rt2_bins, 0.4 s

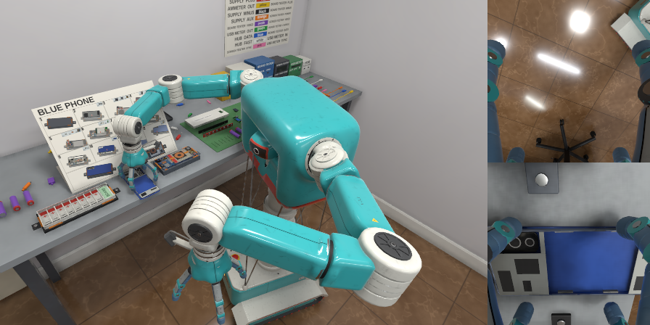R 540 -136 27, 1 0 -100, 41 91 1, 103, tips 0 -58 123, 59 0 123, 0 58 123, -58 0 123. L 423 413 155, 0 0 -100, 0 -100 0, 126, tips 0 73 123, 73 0 123, 0 -73 123, -73 0 123. Base. Camera 500 718 729, -31 -72 -62, -93 36 6

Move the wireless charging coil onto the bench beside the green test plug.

0 118 123 150 128 128 93 96 128 138 128 117 128 128 128 116 128 140 128 128 128 128 128 128 128 128 0 128 128 128 128 128 128 128 128 128 128 128 128 128 128 128
